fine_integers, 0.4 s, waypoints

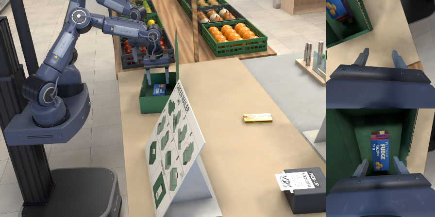R 532 -4 96, 1 0 -100, -100 -2 -1, 69. L 444 189 129, -1 -7 -100, -90 43 -2, 64. Base. Camera 690 -1698 859, -8 88 -47, 100 4 -9
53177,-378,9550,-22456,21906,-50,6926,44383,18925,12885,16549,-26118,781,6436,0,0,0

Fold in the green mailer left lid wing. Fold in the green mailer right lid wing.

53262,-6279,12848,-26564,15715,-868,5522,53916,20629,16631,18915,-23124,2115,5036,-2,0,1
